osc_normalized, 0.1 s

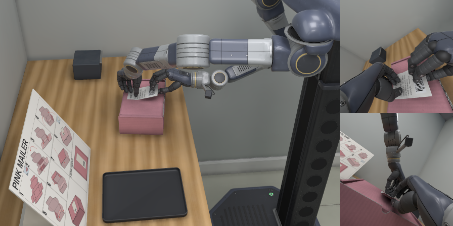R 463 -153 101, 82 -1 -57, 57 -8 82, 8, tips 16 37 124, 21 60 125, 4 60 125, -12 56 122, -27 59 109. L 538 -158 94, -1 -3 -100, -22 97 -3, 13, tips 15 -33 124, 21 -61 125, 4 -61 125, -13 -61 122, -27 -63 109. Base. Camera 558 1268 1080, -8 -79 -61, -99 10 1

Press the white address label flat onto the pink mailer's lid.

[0.000, 0.000, 0.000, 0.000, 0.000, 0.000, 0.83, 0.000, 0.000, 0.000, 0.000, 0.000, 0.000, 0.000, 0.000, 0.000, 0.000, 0.000, 0.000, 0.000, 0.000, 0.000, 0.000, 0.000, 0.000, 0.000, 0.000, 0.000, 0.72, 0.000, 0.000, 0.000, 0.000, 0.000, 0.000, 0.000, 0.000, 0.000, 0.000, 0.000, 0.000, 0.000, 0.000, 0.000, 0.000, 0.000, 0.000]
